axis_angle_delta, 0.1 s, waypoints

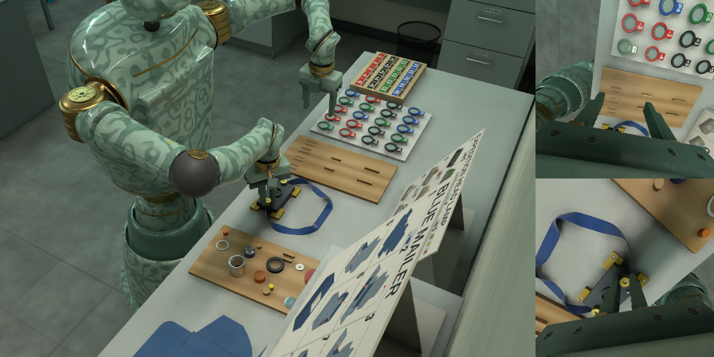R 390 -9 43, 0 0 -100, -62 -78 0, 17. L 393 284 152, 0 0 -100, 100 -1 0, 68. Base. Camera 898 -881 1049, -37 63 -68, 87 49 -2

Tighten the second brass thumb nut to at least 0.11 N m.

right position: 0.0 0.1 0.1; rotation: 0.26 0.06 0.96 0.3; gripper: 0.9
left position: 0.0 0.0 0.0; rotation: 0.97 0.16 0.18 0.1
base: 0.0 0.0 0.0
